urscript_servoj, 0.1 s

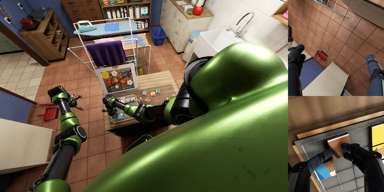R joints -24 22 54 26 -91 52, 513 11 53, 17 -5 -98, 83 -53 17, 21, tips 0 -17 144, 12 19 145, -12 23 145. L joints 0 37 56 0 -104 0, 727 222 214, 48 0 -88, -88 0 -48, 126, tips 0 75 145, 12 -74 147, -12 -74 147. Torso joints 830. Base. Head -37 61. Camera 87 -37 987, 38 -29 -88, -60 -80 0
servoj([-0.4248, 0.3786, 0.9412, 0.4567, -1.5938, 0.9126]) # right
rq_move(213) # right
set_thumb([0.000, -0.017, 0.144]) # right
set_index([0.012, 0.019, 0.145]) # right
set_middle([-0.012, 0.023, 0.145]) # right
servoj([-0.0001, 0.6449, 0.9786, -0.0001, -1.8211, -0.0006]) # left
rq_move(0) # left
set_thumb([0.000, 0.075, 0.145]) # left
set_index([0.012, -0.074, 0.147]) # left
set_middle([-0.012, -0.074, 0.147]) # left
set_torso([0.830])
set_base([0.000, 0.000, 0.0000])
set_head([-0.6412, 1.0687])

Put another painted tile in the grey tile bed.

servoj([-0.4240, 0.3645, 1.0495, 0.4168, -1.7418, 0.8202]) # right
rq_move(215) # right
set_thumb([0.000, -0.016, 0.144]) # right
set_index([0.012, 0.023, 0.146]) # right
set_middle([-0.012, 0.025, 0.146]) # right
set_base([0.000, 0.000, 0.0002])
set_head([-0.6396, 1.0685])
